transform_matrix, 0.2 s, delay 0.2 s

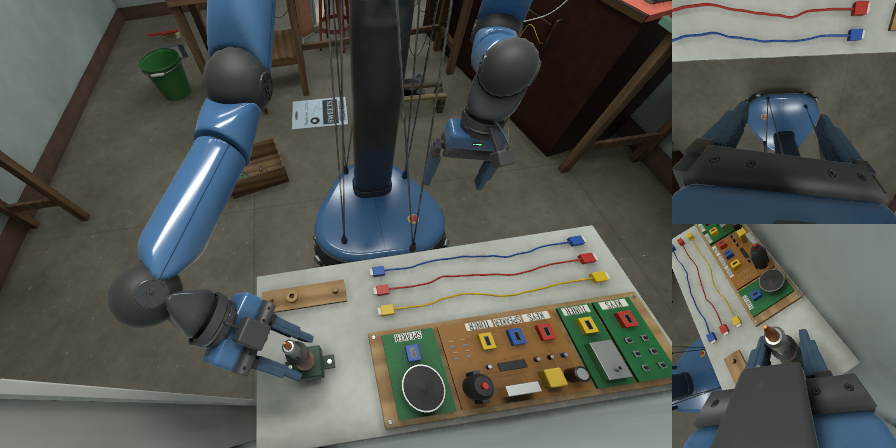R 671 -268 149, 27 66 -70, 92 -39 0, 43. L 379 62 146, 7 -11 -99, -20 -98 9, 94. Base. Camera 750 -183 637, -52 0 -85, 10 99 -7
right matrix: 0.277 0.921 0.273 0.671 0.648 -0.389 0.655 -0.268 0.710 -0.004 -0.704 0.149; gripper: 0.043
left matrix: 0.978 -0.196 0.073 0.379 -0.188 -0.976 -0.106 0.062 0.092 0.090 -0.992 0.146; gripper: 0.094
base: 0.000 0.000 0.000

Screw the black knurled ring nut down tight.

right matrix: 0.204 0.959 0.195 0.670 0.680 -0.282 0.676 -0.267 0.704 -0.006 -0.710 0.149; gripper: 0.027
left matrix: 0.978 -0.196 0.073 0.378 -0.188 -0.976 -0.106 0.062 0.092 0.090 -0.992 0.146
